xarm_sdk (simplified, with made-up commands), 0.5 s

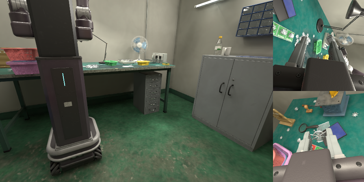R 525 -106 1037, 68 57 -46, 49 -82 -29, 34. L 441 119 1084, 65 -63 -43, 9 -50 86, 50. Base. Camera -1108 -65 963, 84 -43 -32, -45 -89 2
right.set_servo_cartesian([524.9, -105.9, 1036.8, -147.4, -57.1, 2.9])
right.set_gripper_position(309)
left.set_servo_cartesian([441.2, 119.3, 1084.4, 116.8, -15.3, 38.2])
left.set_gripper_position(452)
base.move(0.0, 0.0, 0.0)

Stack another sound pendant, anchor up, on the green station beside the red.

right.set_servo_cartesian([451.3, -26.5, 1086.9, -118.8, -81.9, 20.6])
right.set_gripper_position(255)
left.set_servo_cartesian([441.3, 54.8, 1100.1, 91.7, 1.9, 7.5])
base.move(-0.1, -0.2, 0.0)
